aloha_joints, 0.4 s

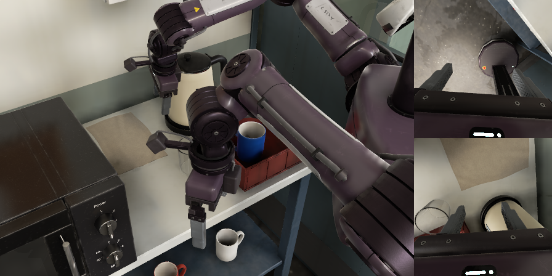R joints 129 30 -137 83 -71 23 103, 594 -290 174, 16 -17 -97, 51 -83 23, 66. L joints 162 39 -128 122 -76 51 153, 370 181 292, -1 0 -100, -13 -99 0, 110. Torso joints 727. Camera 288 661 866, 14 -76 -64, -98 -19 1
[2.831, 0.672, -2.233, 2.125, -1.327, 0.897, 2.668, 1.00, 2.258, 0.520, -2.383, 1.444, -1.237, 0.394, 1.797, 0.60, 0.727]

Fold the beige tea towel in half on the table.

[2.831, 0.674, -2.233, 2.126, -1.326, 0.897, 2.669, 1.00, 1.968, 0.360, -2.295, 1.041, -1.212, 0.289, 1.595, 0.52, 0.728]
